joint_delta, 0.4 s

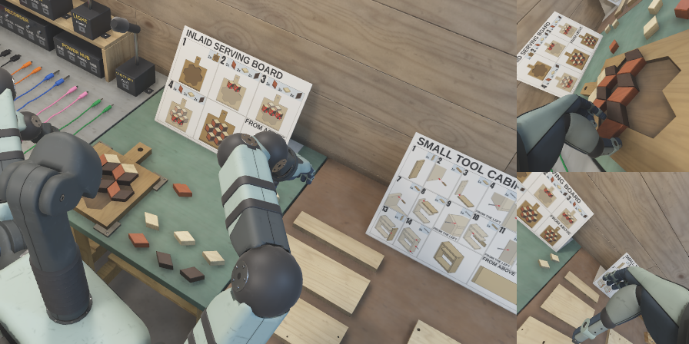R joints 156 12 57 92 62 -27 -11, 504 -62 335, 0 0 -100, 100 0 0, 81, tips 13 -10 103, 18 89 104, 3 90 105, -11 90 102. L joints 150 42 -54 104 -43 -16 -67, 371 502 34, 0 -1 -100, -94 33 0, 24, tips 12 -14 104, 12 -65 105, 5 -37 59, -9 -33 53. Torso joints 687. Base. Camera -114 -440 1145, 55 40 -73, 67 -73 10

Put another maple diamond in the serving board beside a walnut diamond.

R500501500501500500500500 L510491493504498494505499t500500500i500499500m500500502r500500502
